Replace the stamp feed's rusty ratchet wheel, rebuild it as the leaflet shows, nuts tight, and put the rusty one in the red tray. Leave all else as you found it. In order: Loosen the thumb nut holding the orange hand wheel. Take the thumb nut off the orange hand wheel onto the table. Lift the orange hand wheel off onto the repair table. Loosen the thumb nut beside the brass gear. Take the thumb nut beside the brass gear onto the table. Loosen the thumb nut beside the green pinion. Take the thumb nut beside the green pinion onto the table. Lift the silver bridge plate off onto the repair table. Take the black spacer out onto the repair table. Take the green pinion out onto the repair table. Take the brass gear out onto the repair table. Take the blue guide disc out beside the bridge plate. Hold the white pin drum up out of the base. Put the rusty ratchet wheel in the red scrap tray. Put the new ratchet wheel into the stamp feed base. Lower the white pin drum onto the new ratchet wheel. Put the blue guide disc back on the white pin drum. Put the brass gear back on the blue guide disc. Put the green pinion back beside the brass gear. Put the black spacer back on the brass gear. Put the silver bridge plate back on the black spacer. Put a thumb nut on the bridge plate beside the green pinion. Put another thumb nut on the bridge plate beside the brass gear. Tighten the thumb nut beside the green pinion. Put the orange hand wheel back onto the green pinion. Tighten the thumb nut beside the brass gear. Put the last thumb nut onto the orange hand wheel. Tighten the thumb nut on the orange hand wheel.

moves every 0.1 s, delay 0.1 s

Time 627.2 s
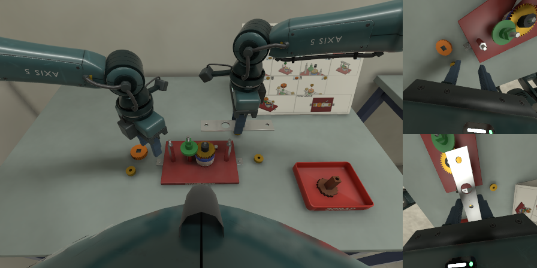C550 R522593335500600499501501600035e588519304 L468604323501600500578499438042e400526299 E500550

R453502486 L465536493500476501500
R469508491 L476526495500484501500
R486507496 L488513498500492500500
R496503499 L496504500500497500500
hold
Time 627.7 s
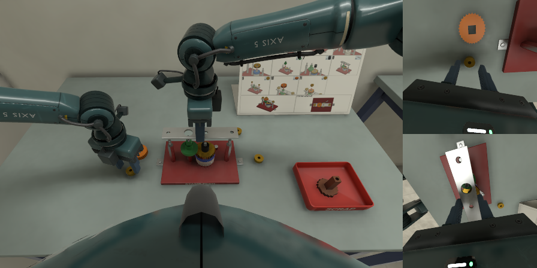C550 R501594329500600499501501600035e571520309 L452620320501600500596499472042e389534291 E500550

hold
hold
R500500500
L501499500
hold
L501500500
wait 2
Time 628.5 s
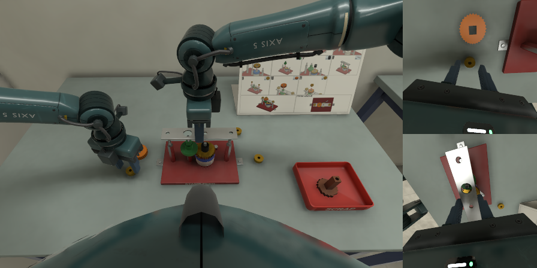C550 R501594329499600499501501600035e571520309 L452620320501600500596499472042e389534291 E500550

hold
R500502500 L500506500e503498503
R500506501501499499500 L500512501e504503504
R500511501 L500515501e504507504
R500514500 L500514500e503508503
R500511500 L500508500
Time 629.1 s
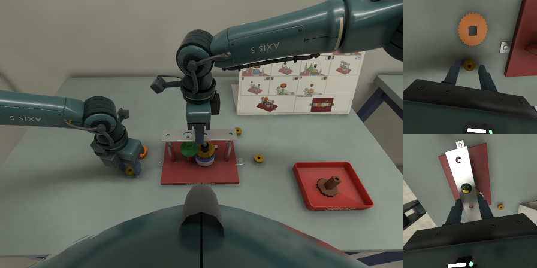C550 R501597329500600500500500600035e570522310 L452625320501600499596499472042e391536293 E500550

R500508500
R500506500
R500507499
R500508500
R500509500
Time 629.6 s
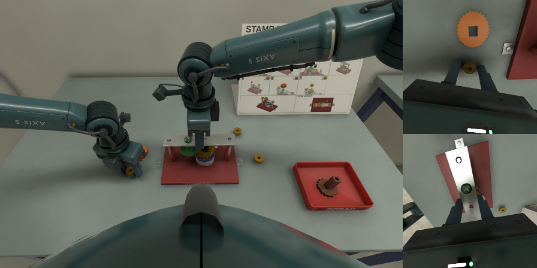C550 R501602329500600500500500600035e569524311 L452626320501600500596499472042e391536293 E500550

R500508500
R500508499
hold
R500502500
R500501500
